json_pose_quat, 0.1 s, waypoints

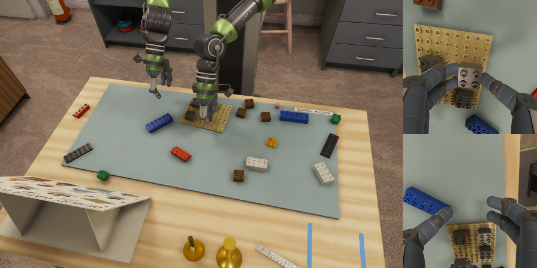R 381 -166 97, 0 1 -100, -100 9 0, 46, tips 0 -32 145, 12 31 146, -12 31 146. L 437 16 65, -4 2 -100, 100 -5 -4, 25, tips 0 21 144, 12 -21 146, -12 -21 146. Base. Camera 1065 198 816, -57 -20 -80, -24 97 -6
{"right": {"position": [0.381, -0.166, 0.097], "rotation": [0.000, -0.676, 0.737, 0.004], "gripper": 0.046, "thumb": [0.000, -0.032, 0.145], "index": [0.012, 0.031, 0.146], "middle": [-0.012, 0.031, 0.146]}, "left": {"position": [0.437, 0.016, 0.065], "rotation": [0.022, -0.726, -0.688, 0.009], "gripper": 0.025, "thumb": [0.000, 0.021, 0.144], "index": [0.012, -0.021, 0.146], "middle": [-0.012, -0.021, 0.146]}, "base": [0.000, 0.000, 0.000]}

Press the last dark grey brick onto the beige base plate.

{"right": {"position": [0.379, -0.171, 0.096], "rotation": [0.000, -0.676, 0.737, 0.002], "gripper": 0.047, "thumb": [0.000, -0.031, 0.145], "index": [0.012, 0.032, 0.146], "middle": [-0.012, 0.030, 0.146]}, "left": {"position": [0.436, 0.009, 0.049], "rotation": [0.021, -0.734, -0.678, 0.013], "gripper": 0.011, "thumb": [0.000, -0.008, 0.130], "index": [0.012, 0.006, 0.135], "middle": [-0.012, 0.006, 0.134]}, "base": [0.001, 0.000, 0.000]}
